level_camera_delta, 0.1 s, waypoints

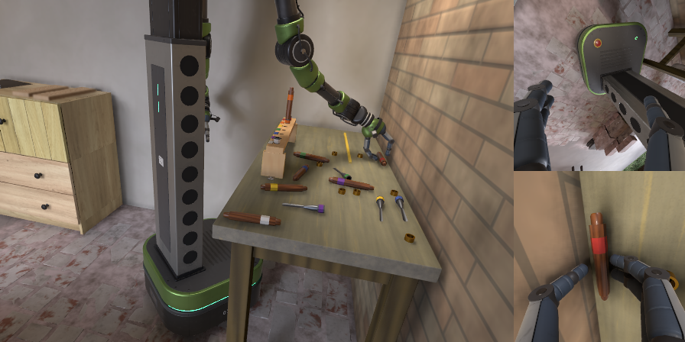R 541 393 1183, 45 89 -8, -87 46 17, 31, tips 0 -25 146, 12 23 147, -12 24 147. L -231 492 1491, 3 92 -38, 40 -36 -84, 126, tips 0 75 145, 12 -74 147, -12 -74 147. Base. Camera 1181, 3 39 92, 100 -8 0

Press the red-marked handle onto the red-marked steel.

R502507499499499500499t500500500i500500500m500500500 L500500500500501499500 B500500500
